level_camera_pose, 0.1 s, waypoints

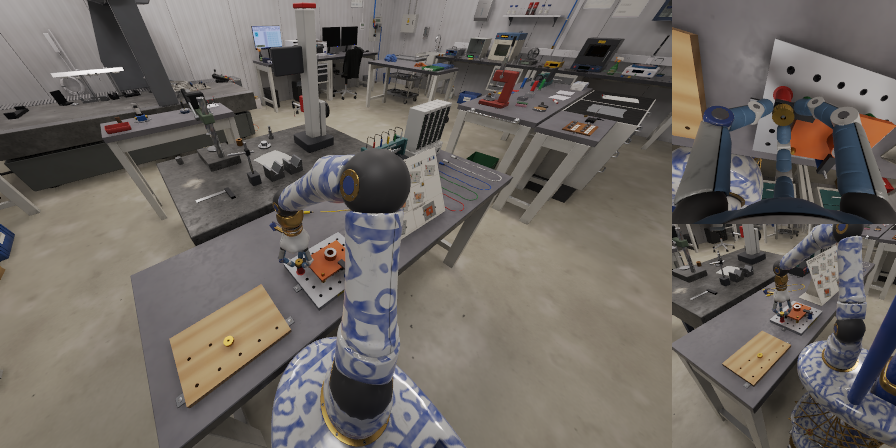R -125 606 468, 1 100 1, 90 -1 43, 29, tips 0 -23 146, 19 11 146, -19 11 146. Base. Camera 685, 0 68 73, 100 0 0
R469652367501600501590499543029t500500500i500500500m500500500 B500500500

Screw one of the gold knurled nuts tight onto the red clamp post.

R469652367500600501542499591033t500499500i502501501m498501500 B500500501
